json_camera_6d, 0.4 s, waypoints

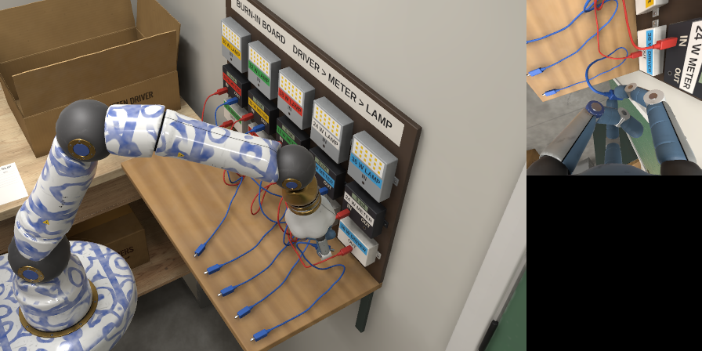R 110 135 1155, 25 59 77, 96 -3 -28, 18, tips 0 28 99, 11 3 143, -12 3 143. Base. Camera 1053, 2 -73 -68
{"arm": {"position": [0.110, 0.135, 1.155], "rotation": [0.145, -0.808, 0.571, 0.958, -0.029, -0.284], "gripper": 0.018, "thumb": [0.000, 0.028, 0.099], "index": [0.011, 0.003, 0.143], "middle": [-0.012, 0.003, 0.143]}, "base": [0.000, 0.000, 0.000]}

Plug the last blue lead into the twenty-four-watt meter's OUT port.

{"arm": {"position": [0.159, 0.119, 1.179], "rotation": [-0.462, -0.643, 0.611, 0.785, -0.617, -0.054], "gripper": 0.003, "thumb": [0.000, 0.028, 0.099], "index": [-0.004, 0.001, 0.136], "middle": [0.003, 0.001, 0.136]}, "base": [0.000, 0.000, 0.000]}
